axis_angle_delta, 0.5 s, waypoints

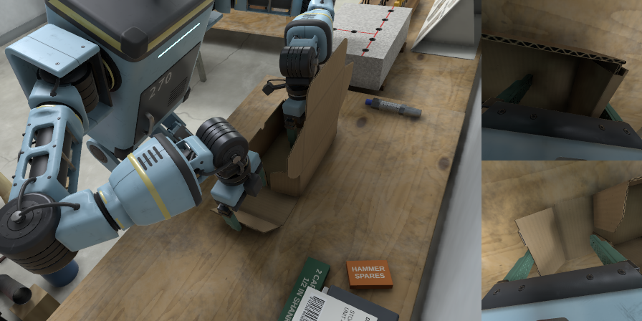R 438 -220 57, 1 19 -98, 4 98 19, 104. L 448 79 15, 7 0 -100, 10 100 1, 108. Base. Camera 726 -612 658, -42 58 -70, 87 47 -14

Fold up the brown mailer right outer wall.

right position: 0.4 6.4 7.2; rotation: 1.00 -0.04 0.00 20.2; gripper: 10.4
left position: -0.1 0.1 -1.1; rotation: 0.99 -0.12 0.08 2.2; gripper: 11.0
base: 0.0 0.1 0.0
